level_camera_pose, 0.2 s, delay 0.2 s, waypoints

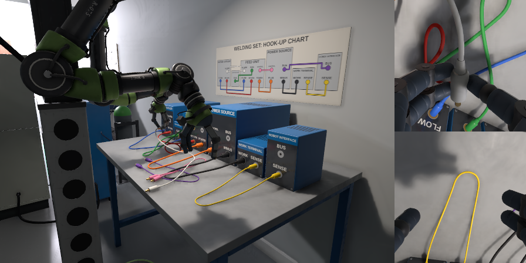R 9 228 712, 4 100 5, -78 0 62, 84, tips 0 -51 145, 12 50 147, -12 50 147. L -207 275 1310, 8 99 9, -88 3 47, 11, tips 0 14 144, 12 -15 146, -12 -14 146. Base. Camera 1230, 0 22 97, 100 0 0
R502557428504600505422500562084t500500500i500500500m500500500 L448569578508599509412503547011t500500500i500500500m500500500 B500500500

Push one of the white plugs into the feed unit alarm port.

R502557428504600505422500563084 L465569598512599508441500581000t500475487i500520491m500520491
